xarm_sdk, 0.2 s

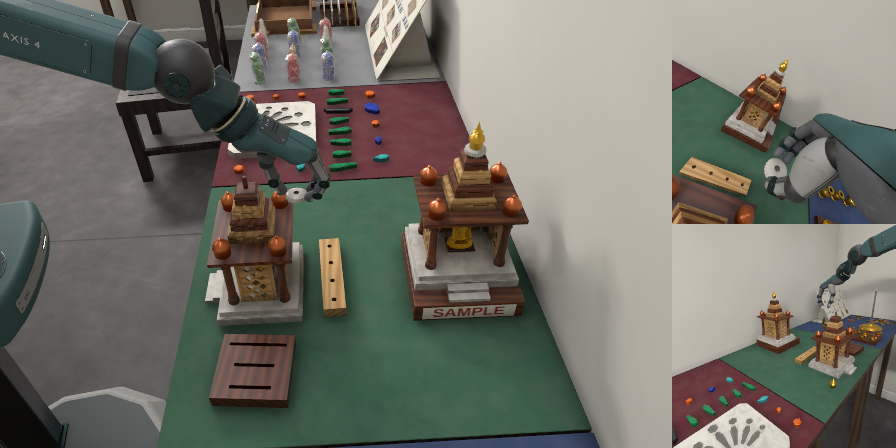R 618 -80 271, 5 13 -99, 93 -36 0, 28, tips 15 24 124, 24 66 125, 7 67 125. Base. Camera 570 -725 766, 12 74 -66, 98 -19 -4
arm.set_servo_cartesian([618.2, -80.3, 270.9, 179.7, -8.0, 69.2])
arm.set_gripper_position(245)
arm.move_thumb(15.4, 24.0, 124.0)
arm.move_index(23.5, 66.3, 125.5)
arm.move_middle(6.5, 67.3, 125.0)
base.move(0.0, 0.0, 0.0)

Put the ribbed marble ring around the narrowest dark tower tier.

arm.set_servo_cartesian([584.2, -45.1, 283.9, 180.3, -7.9, 71.9])
arm.set_gripper_position(111)
arm.move_thumb(15.5, 28.9, 123.1)
arm.move_index(23.8, 65.4, 124.7)
arm.move_middle(6.5, 63.8, 123.8)
base.move(-0.1, 0.0, 0.0)
